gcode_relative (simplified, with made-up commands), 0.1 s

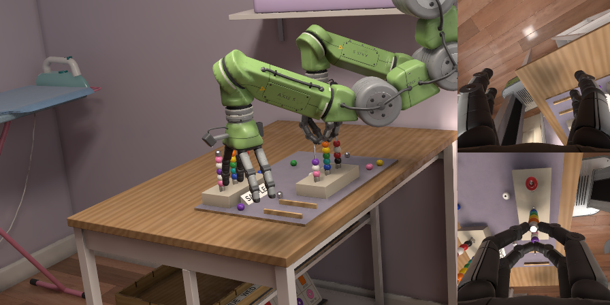R 428 17 147, 0 1 -100, -100 10 0, 10, tips 18 -13 146, 18 13 145, -18 5 143, -18 -6 143. L 408 435 157, 0 -1 -100, 84 -54 0, 126, tips 18 74 147, 18 -74 147, -18 -74 147, -18 74 147. Base. Camera -432 1773 676, 53 -80 -27, -85 -52 -11

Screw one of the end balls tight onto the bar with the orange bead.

T1 G91 G1 X3.5 Y-1.2 Z0.0 A0.1 B0.1 C-11.5 S0.0
